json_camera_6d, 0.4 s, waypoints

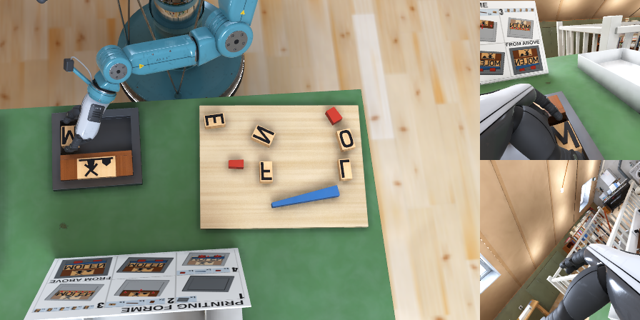R -387 -250 1058, 43 87 -25, -90 40 -19, 96, tips 15 -12 123, 21 106 124, 4 106 125. L -408 -60 1517, -65 28 70, -10 -95 29, 38, tips 15 -10 124, 15 -81 125, 6 -44 64. Base. Camera 1492, 6 -29 -96
{"right": {"position": [-0.387, -0.250, 1.058], "rotation": [0.065, -0.302, -0.951, -0.899, 0.397, -0.187], "gripper": 0.096, "thumb": [0.015, -0.012, 0.123], "index": [0.021, 0.106, 0.124], "middle": [0.004, 0.106, 0.125]}, "left": {"position": [-0.408, -0.060, 1.517], "rotation": [-0.749, -0.117, -0.652, -0.103, -0.952, 0.289], "gripper": 0.038, "thumb": [0.015, -0.010, 0.124], "index": [0.015, -0.081, 0.125], "middle": [0.006, -0.044, 0.064]}, "base": [0.000, 0.000, 0.000]}

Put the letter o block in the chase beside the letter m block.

{"right": {"position": [-0.387, -0.250, 1.058], "rotation": [0.065, -0.301, -0.951, -0.899, 0.397, -0.187], "gripper": 0.096, "thumb": [0.015, -0.012, 0.123], "index": [0.021, 0.106, 0.124], "middle": [0.004, 0.106, 0.125]}, "left": {"position": [-0.408, -0.064, 1.507], "rotation": [-0.750, -0.117, -0.651, -0.102, -0.952, 0.288], "gripper": 0.039, "thumb": [0.015, -0.009, 0.124], "index": [0.015, -0.083, 0.125], "middle": [0.006, -0.044, 0.074]}, "base": [0.000, 0.000, 0.000]}
